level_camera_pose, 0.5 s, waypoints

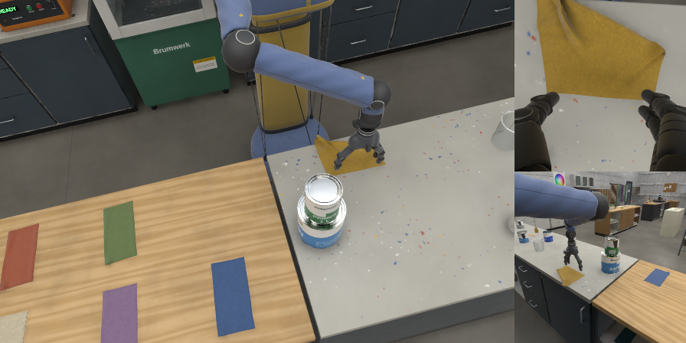R 282 1157 808, -2 100 0, 98 2 21, 140, tips 0 -83 176, 15 80 178, -15 81 178. Camera 1210, -8 83 56, 100 9 0
R571789452498600500598502521140t500500500i500500500m500500500

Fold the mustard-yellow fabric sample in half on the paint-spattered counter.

R571796453498600500598502519140t500501501i500500501
